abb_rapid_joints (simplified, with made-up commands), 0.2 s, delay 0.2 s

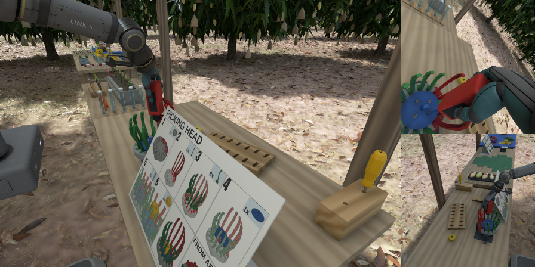R joints 65 40 70 98 -14 41 -47, 531 -11 261, 2 -2 -100, 69 72 0, 36, tips 10 14 104, 19 62 105, 5 63 105. Torso joints 590. Base. Camera 327 -677 479, 44 77 -46, 87 -49 0
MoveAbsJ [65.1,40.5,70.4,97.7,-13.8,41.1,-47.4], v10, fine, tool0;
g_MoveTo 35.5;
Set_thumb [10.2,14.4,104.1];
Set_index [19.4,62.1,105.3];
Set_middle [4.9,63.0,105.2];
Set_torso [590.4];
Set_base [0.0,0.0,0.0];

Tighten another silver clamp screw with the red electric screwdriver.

MoveAbsJ [64.2,41.0,69.6,97.5,-14.3,40.6,-47.3], v20, fine, tool0;
g_MoveTo 20.5;
Set_thumb [14.3,52.3,89.3];
Set_index [17.8,42.7,100.0];
Set_middle [4.4,43.6,98.0];
Set_base [0.1,-0.1,0.0];
